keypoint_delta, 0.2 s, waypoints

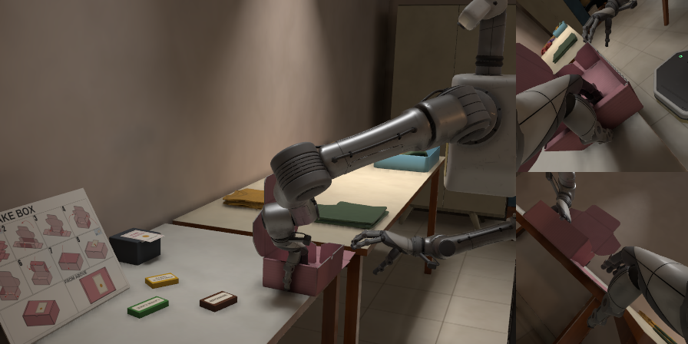R 356 641 1867, -76 63 14, -64 -77 -6, 100, tips 9 -7 134, 25 109 135, 7 110 135, -11 110 131. L 113 629 1624, -6 100 0, -47 -3 -88, 55, tips 13 -16 134, 25 -88 136, 7 -85 135, -11 -86 131. Base. Camera 1429, 0 19 98, 100 -2 0

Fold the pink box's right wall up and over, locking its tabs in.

R511528490482486508505480535t500500500i500501500m500500500r500500500 L501514498502497504489502477t500499500i500511500m500500500r500500500 B500500500
